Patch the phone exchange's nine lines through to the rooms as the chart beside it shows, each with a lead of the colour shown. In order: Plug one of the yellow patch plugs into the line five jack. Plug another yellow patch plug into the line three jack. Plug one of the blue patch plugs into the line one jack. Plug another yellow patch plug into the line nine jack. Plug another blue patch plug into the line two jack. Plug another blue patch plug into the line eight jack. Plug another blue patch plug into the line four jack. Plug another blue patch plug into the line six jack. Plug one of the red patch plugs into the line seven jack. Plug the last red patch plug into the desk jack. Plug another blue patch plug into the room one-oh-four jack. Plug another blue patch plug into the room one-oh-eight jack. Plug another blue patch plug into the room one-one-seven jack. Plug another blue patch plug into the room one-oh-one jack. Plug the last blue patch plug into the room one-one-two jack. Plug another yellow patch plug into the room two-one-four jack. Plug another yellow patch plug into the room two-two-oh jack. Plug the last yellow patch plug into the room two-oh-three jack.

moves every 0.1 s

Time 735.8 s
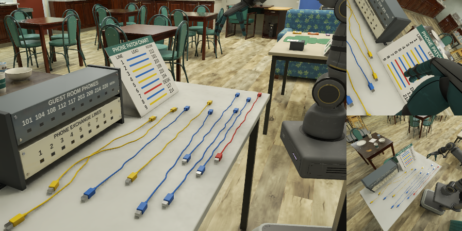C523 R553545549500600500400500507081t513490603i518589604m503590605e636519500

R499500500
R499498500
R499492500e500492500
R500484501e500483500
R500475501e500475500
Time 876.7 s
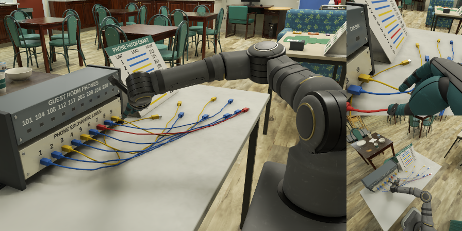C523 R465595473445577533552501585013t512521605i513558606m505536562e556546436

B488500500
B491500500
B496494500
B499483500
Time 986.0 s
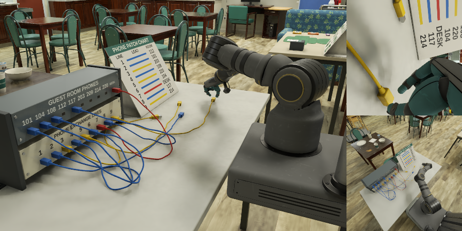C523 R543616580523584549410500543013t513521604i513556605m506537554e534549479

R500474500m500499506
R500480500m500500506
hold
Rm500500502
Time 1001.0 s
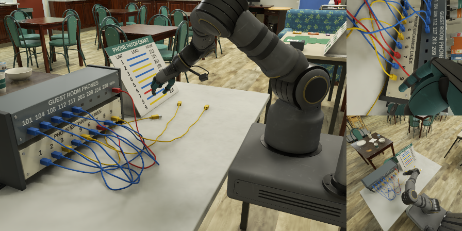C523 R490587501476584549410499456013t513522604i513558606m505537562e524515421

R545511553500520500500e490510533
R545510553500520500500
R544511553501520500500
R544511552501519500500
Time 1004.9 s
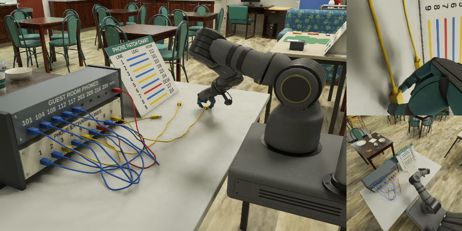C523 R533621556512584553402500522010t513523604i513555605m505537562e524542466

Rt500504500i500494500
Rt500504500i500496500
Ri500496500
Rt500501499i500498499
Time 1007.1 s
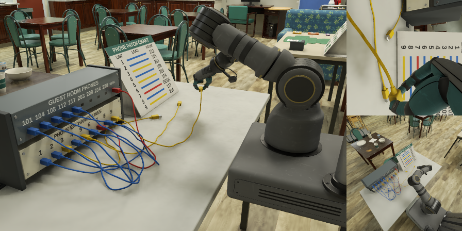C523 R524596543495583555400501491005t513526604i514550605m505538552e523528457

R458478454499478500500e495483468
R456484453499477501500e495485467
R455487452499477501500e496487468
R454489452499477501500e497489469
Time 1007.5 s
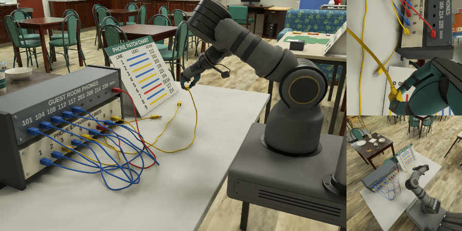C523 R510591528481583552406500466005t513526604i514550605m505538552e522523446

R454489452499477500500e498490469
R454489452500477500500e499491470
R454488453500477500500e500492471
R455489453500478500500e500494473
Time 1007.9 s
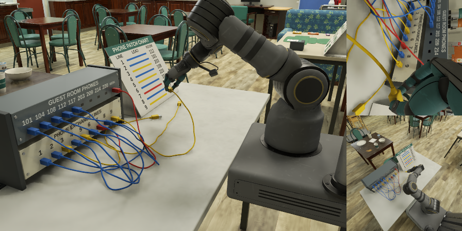C523 R496587514470584546416500445005t513526604i514550605m505538552e521520436

R455489453499478500500e501495476
R455489453499477501500t502508498e501496478
R454489453499477501500e501497481
R453489454499477501500e501499483
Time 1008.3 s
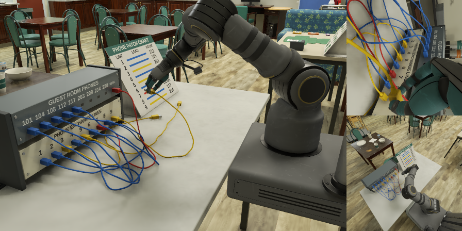C523 R479583496458584535435499424005t514526604i514550605m505538552e521518428

R451490456499478500500e499502488
R447495464500478500500e494509497
R444500473500478500500e489516508
R447506487500480500500e486523521
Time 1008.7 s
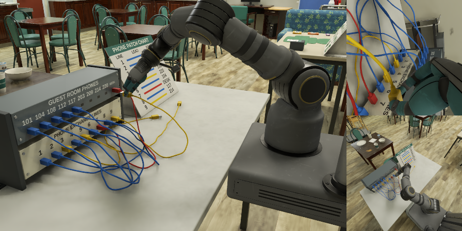C523 R461582484451584524456500410005t514526604i514550605m505538552e520521426

R454510499499483501500e486527529
R465511506499489501500
R475509509499493501500
R486505507
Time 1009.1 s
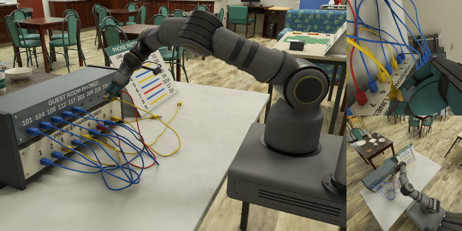C523 R449585484448584516469499405005t514526604i514550605m505538552e516529435

R494502504
hold
R500500501
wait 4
R501499501
hold
hold
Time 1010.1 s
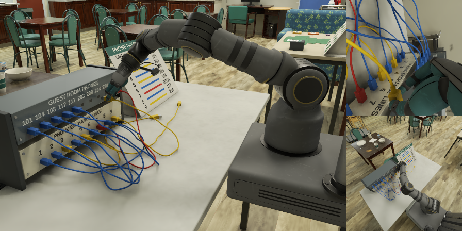C523 R448586485448584516469499405005t514526604i514550605m505538552e515530437

R497499503500500499500
R493499504499501498500
R491499505
R491499505
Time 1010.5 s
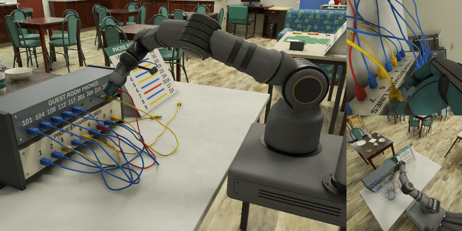C523 R447585486449585516469499405005t514526604i514550605m505538552e515531438

R491499505
R492500505
R494500503
hold
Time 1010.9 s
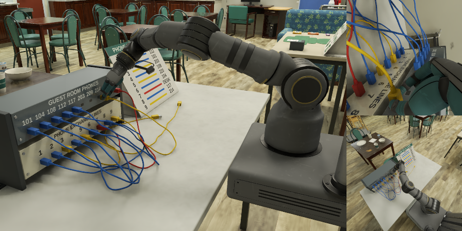C523 R444585487450585515468498405005t514527604i514551605m505538552e515533441

hold
hold
R498500502t501511497i501489496m500500501
R497501503t502520492i503480491
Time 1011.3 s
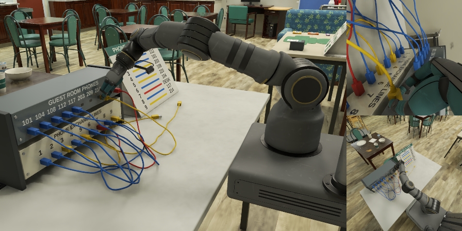C523 R444585487449585515468498405005t515527604i514550605m505538553e515533441

Rt502528487i505472485
R497501502t502528487
Ri506472485
hold
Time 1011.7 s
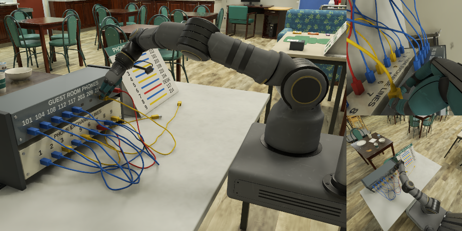C523 R443585488449585515468498405003t515528604i513550605m505538553e515533442

hold
hold
R498500503
R497500504
R496501504
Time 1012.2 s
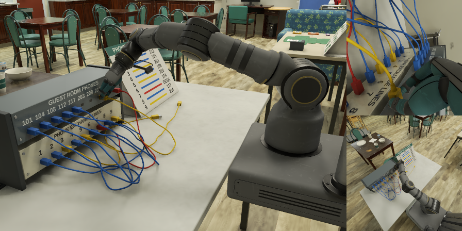C523 R443585488449585515469498405003t516528604i513550605m505538553e515533442

R496501505
R496501505t500527487m500500499
R495501505
R495501505
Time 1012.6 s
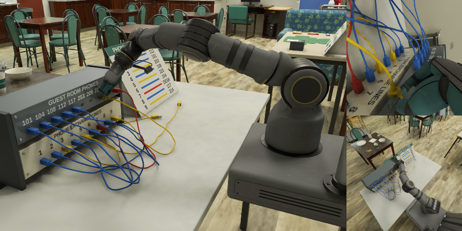C523 R443585488450585515469498405003t516529603i513550605m505538552e515534443

R494501506
R494502506
R494502506
R494502506
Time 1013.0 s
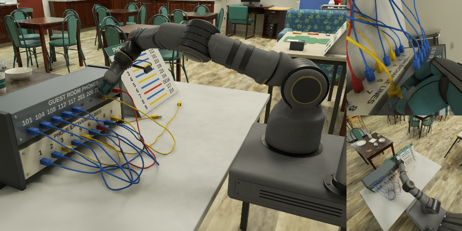C523 R442585488450585515469498405003t516529603i513551605m505538552e515535444

R494502506
R494502506
hold
hold
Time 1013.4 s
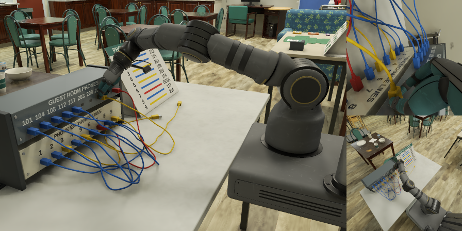C523 R442585489450585515469498405003t516529603i513551605m505538552e515535445

hold
hold
R500500502t500520491i504477489
R503499500t500507498i501492498
R503497500t500499500i500501500
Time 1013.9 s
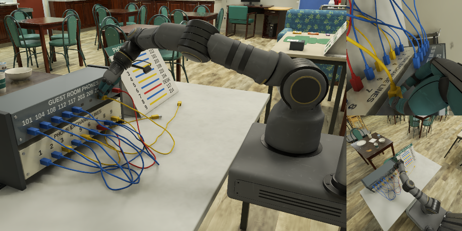C523 R442585489449585515469498405003t516529603i514552605m505538552e515534444

R503493500t500499500
R506485498t500498500i500501500
R513477495500501500500t500498500i500501500e503485487
R529475490500506500500t500496500i500503500e506473469
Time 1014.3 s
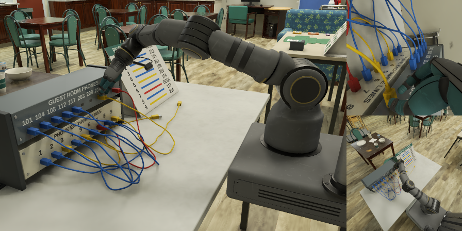C523 R444581488449585516468498405007t516527603i513554606m505538552e516531442

R545480489500511500500t499495501m500499504e511466457
R554490501500517500500t498496501m500498506e513468463
R555502520500520500500t497497501m500499506e511478480
R549510539500522500500m500500505e506490499
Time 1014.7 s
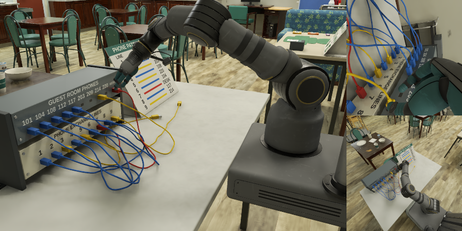C523 R459577488452584524453498412012t514522604i513557606m505536558e519522431

R543514551500522500500m500500502e501500513
R538516556500522499500m500500502e499506521
R536517558500523499500m500500502e498509525
R535517559501523500500e498510526
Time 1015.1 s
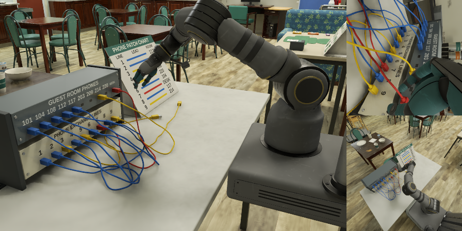C523 R472582506460585535433498426013t513521605i513557606m505536561e519522436

R534516559501523500500m500500502e499511528
R534516559501523500500e500513529
R533516559501523500500e502513530
R534517559501523500500m500501500e503515531
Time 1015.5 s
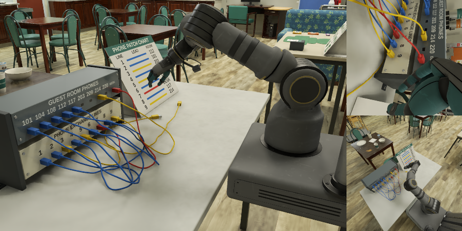C523 R484587526470584545416499446013t513521605i513557606m505536562e519526446

R533517559501523500500e504517532
R534517559501523500500e506518532
R533517559501523500500e508519532
R533520558501523500500e509521532
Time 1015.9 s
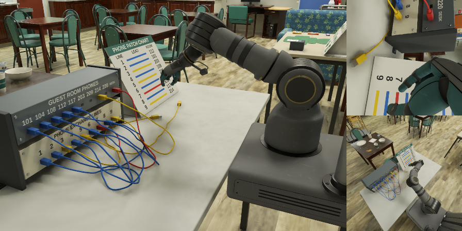C523 R495593545483584551405499469013t513521605i513557606m505537562e521532457

R530524554501522500500e510523531
R524530544501520500500e507525525
R517533532501517500500e504523517
R509532518501514500500
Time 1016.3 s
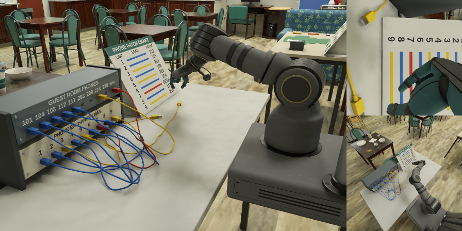C523 R504602561495584554400499492013t513521605i513557606m505537562e524540466

R504526508501510500500
R501517503
R500508500500503500500
hold
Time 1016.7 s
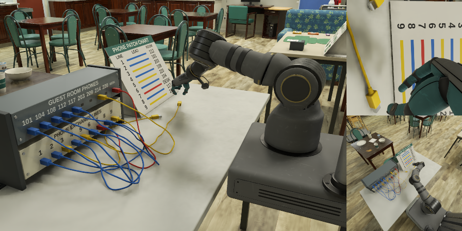C523 R505609563500584555400499501013t513521605i513557606m505537562e523543467

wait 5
R499500500
hold
hold
hold
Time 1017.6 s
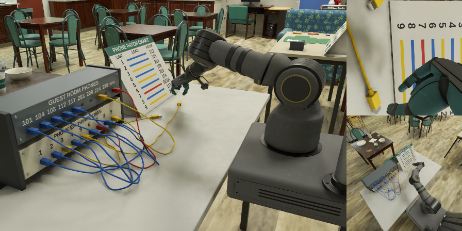C523 R505609563500584555400499502013t513521605i513557606m505537562e523543466

R500506502
R501514505500499499500
R501524508500498499500
R500529508500497499500
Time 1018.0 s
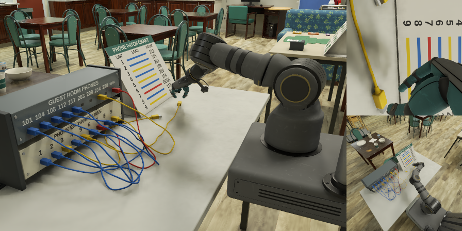C523 R505614565500584555400500500013t513521605i513557606m505537562e524546468

R500527506
R500521503
hold
hold
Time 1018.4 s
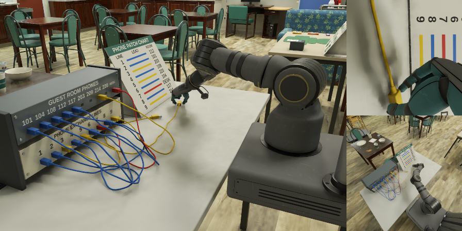C523 R505621566500584555400500499013t513521605i513557606m505537562e526550471

hold
hold
R500500500t500504500i500496500
Rt500506500i500494500
Ri500494500
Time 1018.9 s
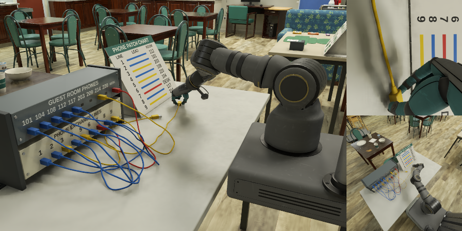C523 R505621566500584555400500499007t513525605i513553606m505537562e526550471

Rt499505500i500493500
Rt500501499i500497499
Rt500506498i501494498m500500499
Rt501510496i502491496m500500497
